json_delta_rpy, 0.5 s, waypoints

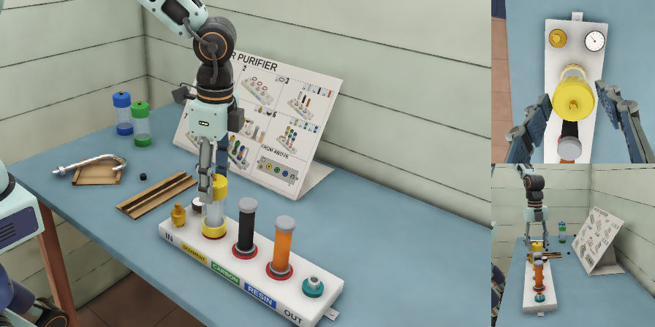R 354 -300 999, 0 1 -100, 94 33 0, 65. Base. Camera -163 -768 1471, 68 52 -52, 63 -78 4

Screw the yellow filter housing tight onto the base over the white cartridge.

{"arm": {"position": {"x": 0.0, "y": 0.0, "z": 0.3}, "rotation": {"roll": 0.0, "pitch": 0.0, "yaw": 0.1}, "grip": 0.30}, "base": {"forward": 0.2, "left": 0.0, "turn_left": 0.0}}
